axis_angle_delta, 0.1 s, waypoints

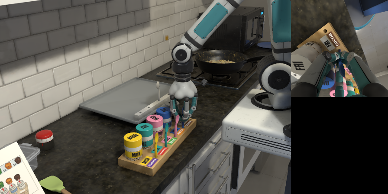R 351 120 76, -2 1 -100, -14 99 1, 4, tips 0 -9 146, 9 -2 148, 6 9 147, -7 9 146, -10 -3 147. Base. Camera -153 1090 616, 53 -76 -38, -83 -56 -4

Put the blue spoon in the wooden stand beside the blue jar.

position: 0.0 0.0 -0.5; gripper: 0.0; thumb: 0.0 0.8 -0.4; index: -1.5 0.4 -1.0; middle: -0.8 -1.1 -0.8; ring: 0.7 -0.9 -0.7; little: 1.4 0.6 -0.9
base: 0.1 0.0 0.0
